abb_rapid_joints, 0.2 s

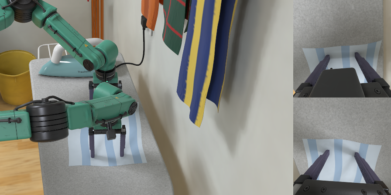R joints 101 16 -126 66 -65 65 140, 497 -46 893, 0 0 -100, -99 15 0, 80. L joints 105 31 -126 86 106 -64 129, 533 177 893, 0 0 -100, 99 -15 0, 79. Torso joints 777. Camera 293 -1071 1954, 23 75 -62, 97 -25 6
T_ROB_R: MoveAbsJ [101.1,15.6,-126.2,65.6,-64.9,65.4,139.9], vmax, fine, tool0;
T_ROB_R: g_MoveTo 79.5;
T_ROB_L: MoveAbsJ [105.1,31.3,-126.0,86.4,105.9,-63.6,128.6], vmax, fine, tool0;
T_ROB_L: g_MoveTo 79.5;
Set_torso [776.6];

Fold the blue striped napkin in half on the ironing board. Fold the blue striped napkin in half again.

T_ROB_R: MoveAbsJ [100.6,15.4,-126.4,65.4,-65.1,65.1,139.9], vmax, fine, tool0;
T_ROB_R: g_MoveTo 39.5;
T_ROB_L: MoveAbsJ [104.6,31.1,-126.1,86.2,105.7,-63.2,128.6], vmax, fine, tool0;
T_ROB_L: g_MoveTo 39.5;
